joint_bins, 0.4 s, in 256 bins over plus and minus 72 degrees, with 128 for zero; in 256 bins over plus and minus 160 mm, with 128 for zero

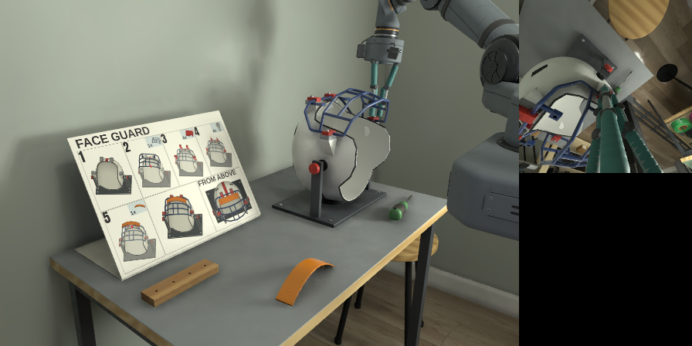R joints 57 -20 53 49 -24 98 -62, 538 -386 250, 1 12 -99, -9 -99 -12, 13. Torso joints 754. Camera -15 760 472, 62 -72 -31, -76 -65 0

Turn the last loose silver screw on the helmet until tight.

129 127 128 129 129 127 99 25 128
